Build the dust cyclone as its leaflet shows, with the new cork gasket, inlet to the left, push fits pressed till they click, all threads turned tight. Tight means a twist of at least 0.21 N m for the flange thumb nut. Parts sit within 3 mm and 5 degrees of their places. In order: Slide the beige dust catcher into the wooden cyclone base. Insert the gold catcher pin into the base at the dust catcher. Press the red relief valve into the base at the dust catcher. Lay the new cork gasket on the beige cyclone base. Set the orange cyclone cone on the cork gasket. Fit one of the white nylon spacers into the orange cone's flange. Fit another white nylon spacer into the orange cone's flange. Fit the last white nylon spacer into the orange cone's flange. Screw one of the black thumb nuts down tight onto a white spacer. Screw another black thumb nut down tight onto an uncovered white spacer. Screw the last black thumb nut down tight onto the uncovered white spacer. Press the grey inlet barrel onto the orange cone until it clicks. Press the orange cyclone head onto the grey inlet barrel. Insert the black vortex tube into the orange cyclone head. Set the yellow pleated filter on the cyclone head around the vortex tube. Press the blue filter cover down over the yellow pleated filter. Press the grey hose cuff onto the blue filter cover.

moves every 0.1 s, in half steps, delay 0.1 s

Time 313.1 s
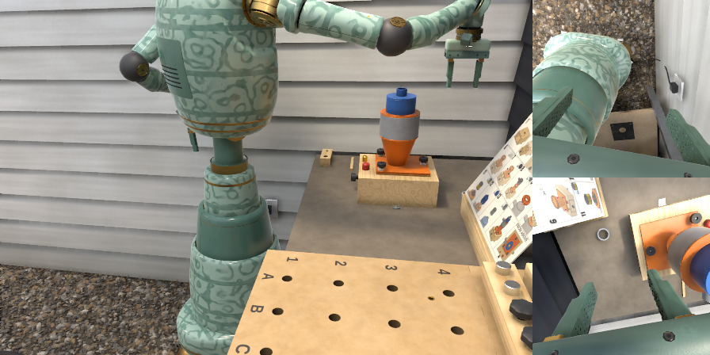C523 R632579588500600500402500522060e570537553 L431649682510599494555499583110e386562633

R500508500 L500506500
R500518500e501518499 L500516500e501514501
R501530501e503530497 L500528500e501526501
R501540501e504538493 L499538499e501534501
R500548500e503542492 L500548500e503540503
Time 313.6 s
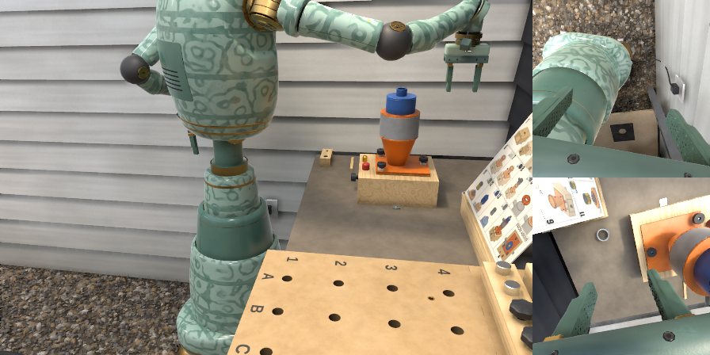C523 R632583588500600500402500521060e570541553 L431652682510599494555499583110e386565633

R499554499e503546492 L497554500e505542506
R500548500e503542494 L499548501e504540504
R500542500e504540493 L500542500e503536503
R500544500e504540493 L500542500e504536504
R499544501e506540495 L499542499499500501500e503536503
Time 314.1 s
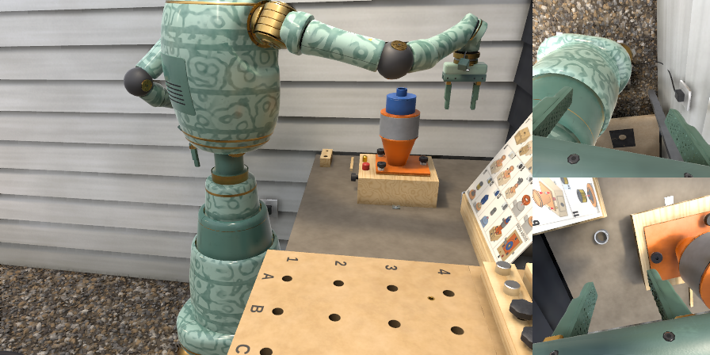C523 R632596588500600500402500521060e571552551 L431665682510599494556499583110e387575634

R500540500e506538495 L500540500e503534503
R500536500e506538495 L500538500e504532502
R500538500e506538495 L499540499e504532502
R500540500e506538495 L499540499e503530503
R500540500e504536493 L500540500e503530503
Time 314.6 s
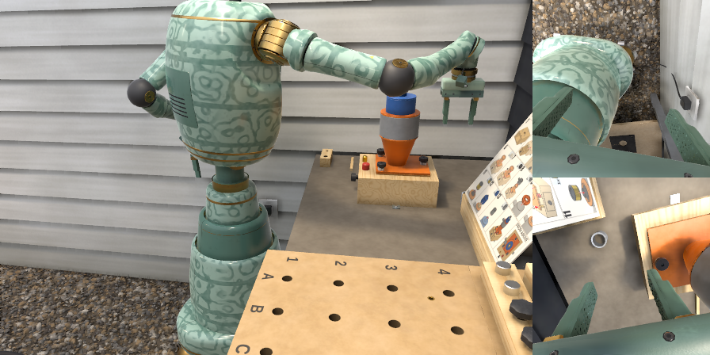C523 R632608588500600500402500521060e572562549 L431676682509599494555500583110e388584635

R497538500e504536493 L499538501e504530504
R499536499e504534493 L499536501e503528503
R499536499e507532493 L500536500e503528503
R500536500e507534493 L503536500e504528502
R499534501e506534492 L501536501501500499500e506528503
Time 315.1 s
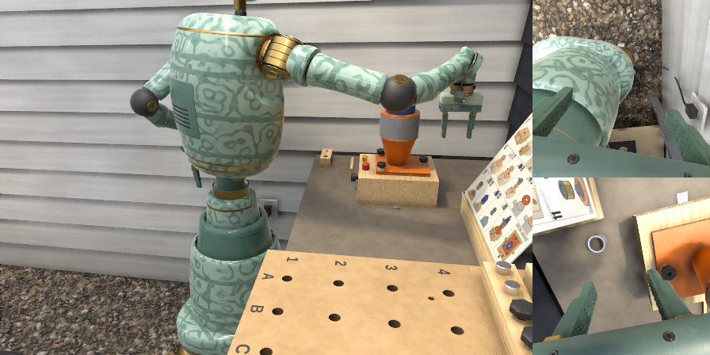C523 R632619588500600500402500521060e574574546 L431688682509599494556500583110e390594636

R500528500e506530492 L500532500e503524503
R499514499e504520493 L500520500e501516501
R499504499e503506494
hold
hold
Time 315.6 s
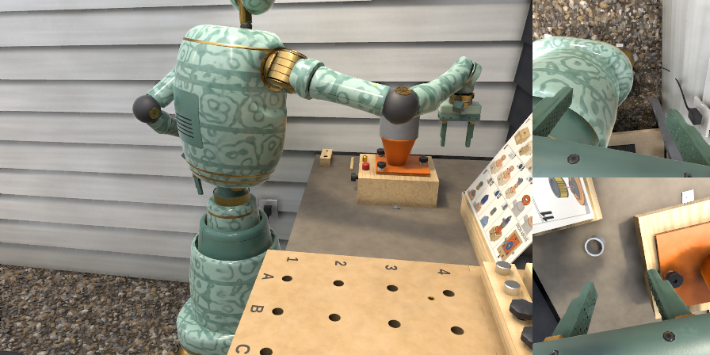C523 R632624588500600500402500521060e575578545 L431693682510599494556499583110e390597637

hold
hold
R511528495
R523558487
R536586480
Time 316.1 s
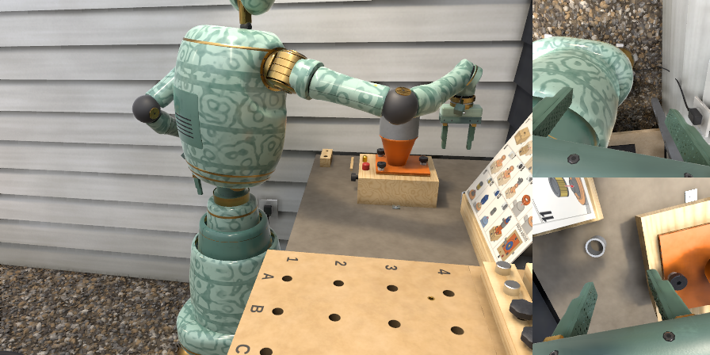C523 R633628587500600500402500521060e575579545 L431693682510599494555499583110e390597637

R543602476501502499500
R543606476
R537598479
R524574488
R511550495
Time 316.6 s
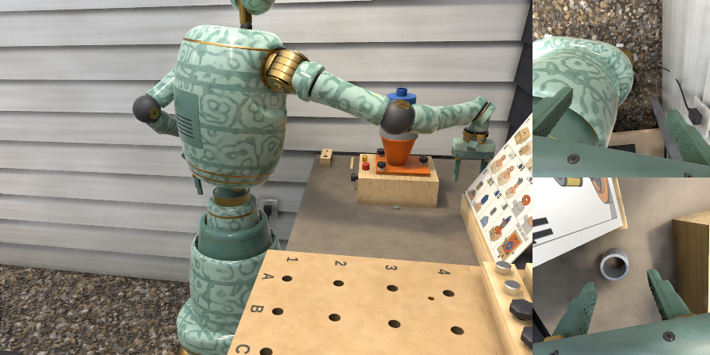C523 R643653581499600501402499522060e576589555 L431693682510599494556499583110e390597637

R503528497
R501516499
hold
R500502500
hold
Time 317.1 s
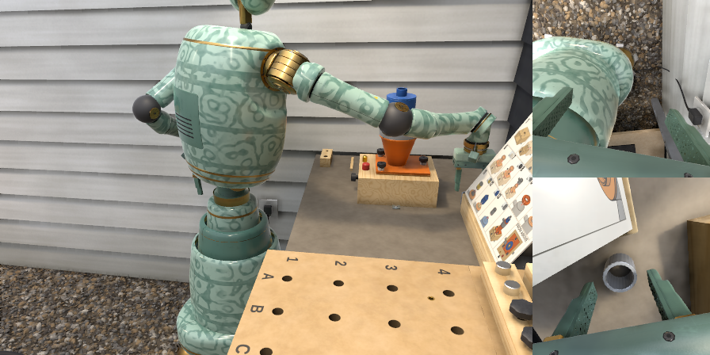C523 R644659581500600500402500522060e576591559 L431693682510599494556499583110e390597637

hold
R500518500
R500536500
R501540499
R501534499
R500520500
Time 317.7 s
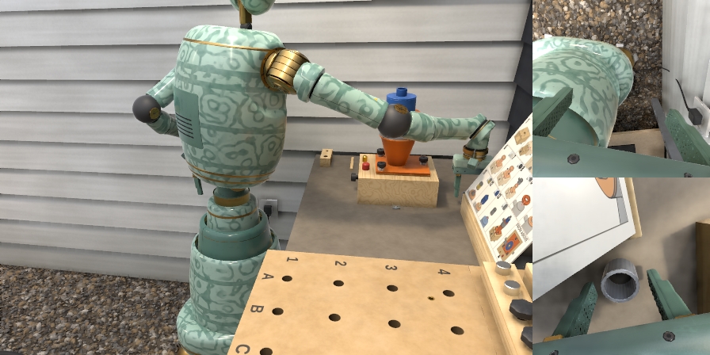C523 R644665581500600500402500522060e576593562 L431693682510599494555499583110e390597637

hold
hold
R499498499499500501460
R499500499499500501460
R500500500500500500460
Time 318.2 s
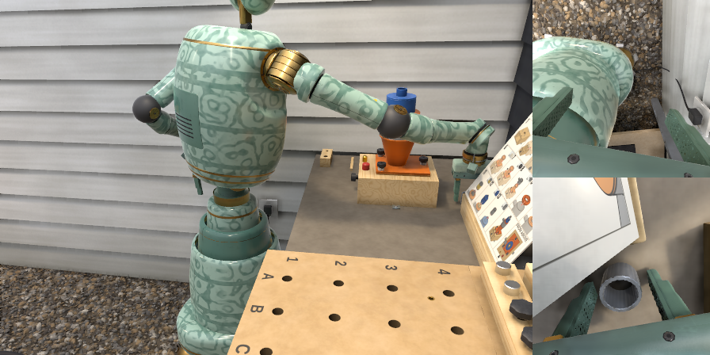C523 R644667580500600500402500522058e577594564 L431693682510599494555499583110e390597637

R500500500500500500490
R500500500500500500490
R500500500500500500490
hold
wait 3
R496472501
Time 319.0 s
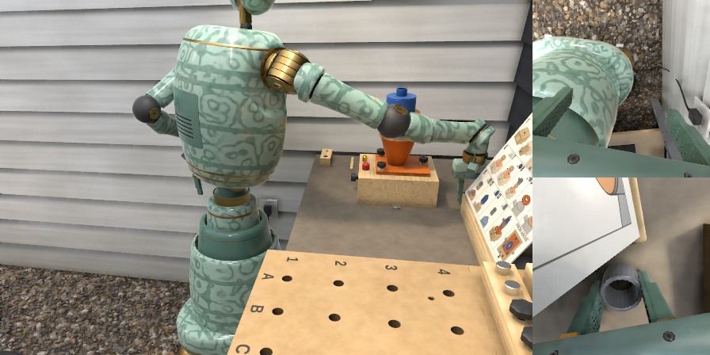C523 R644667580500600500402500522040e577594564 L431693682510599494555499583110e390597637

R491440503
R481410507
R471392513500500500500
R467382517
R466380516
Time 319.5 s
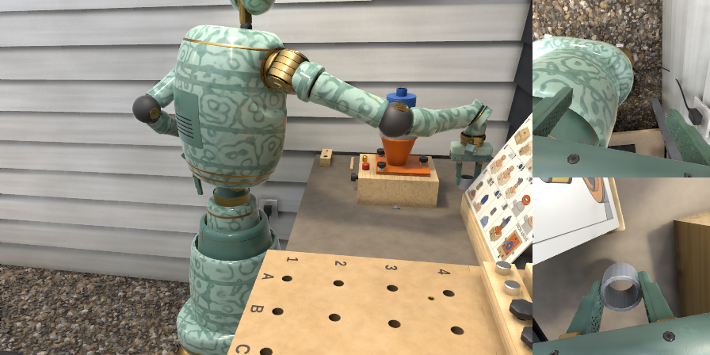C523 R641651583501600500402501522039e575589553 L431693682510599494556499583110e390597637

R466380516500498503500
R466382516
R466382516
R466380516
R465382519
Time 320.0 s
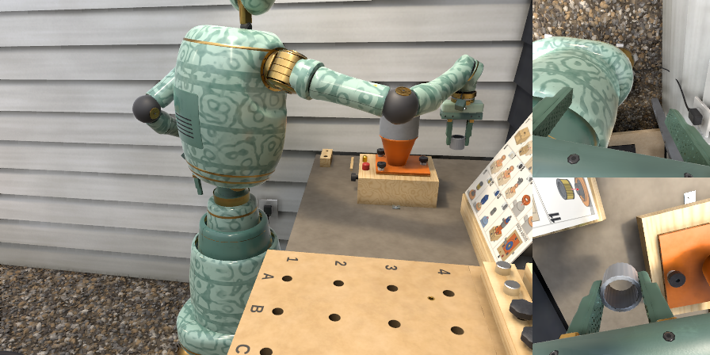C523 R632619587501600500402501522039e575577545 L431693682510599494555499583110e390597637

R467380517500498500500
R465380519e506428500
R463382519e501412499
R451390524499500501500e496408498
R437404532e492416497
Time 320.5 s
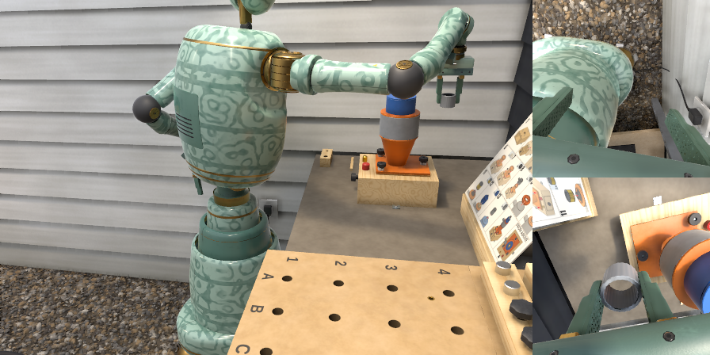C523 R623588593501600500402501521039e577559544 L431693682510599494555499583110e390597637

R417434543e486428494 Le500500500
R402462551e485448492
R402486551
R414500545
R444514531
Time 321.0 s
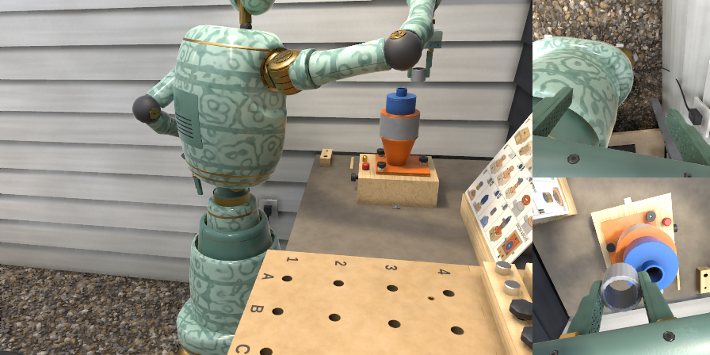C523 R602574605501600500402501521039e574543543 L431693682510599494556499583110e390597636

R474524513
R493522504
R496514501500500500500
hold
hold
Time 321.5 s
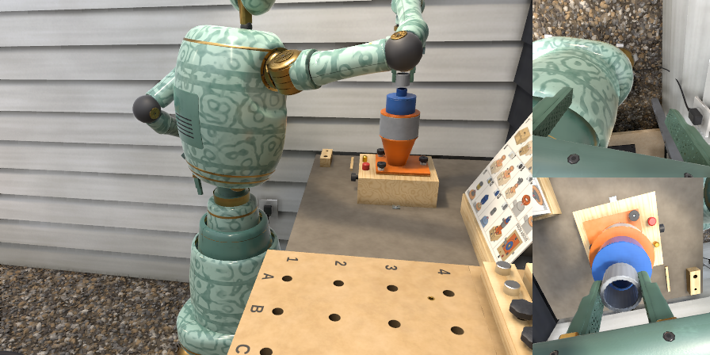C523 R594578609500600500402500521039e574544543 L431693682510599494555499583110e390597636

R500500500
hold
R500500500501500499500
R501502501513500496500
R503504503524500494500
R503504500529500492500
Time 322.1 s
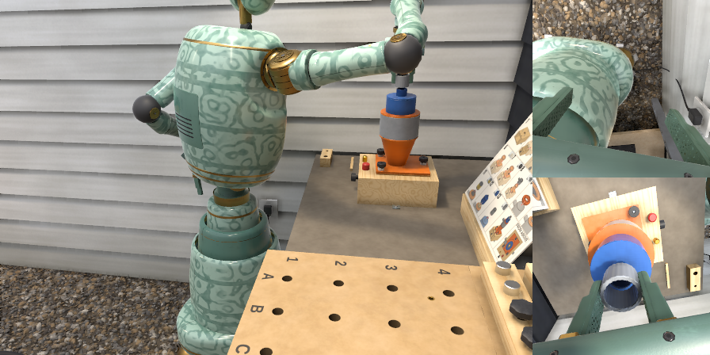C523 R595579609503600509402501521039e573547540 L431693682510599494556499583110e390597637

R500502497526500492500
R497502497520500495500
R497506497511500498500
R500508500
R501506504
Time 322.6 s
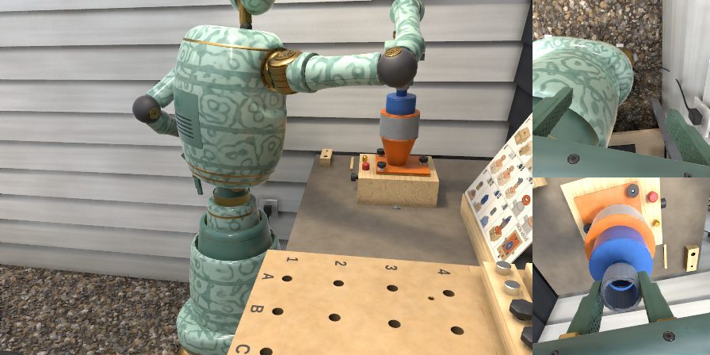C523 R595580609507597523402502522039e568552533 L431693682510599494555499583110e390597637

R503504509
R501502507489500502500
R500504506477500508500
R501504504471500508500
R501504504469500508500
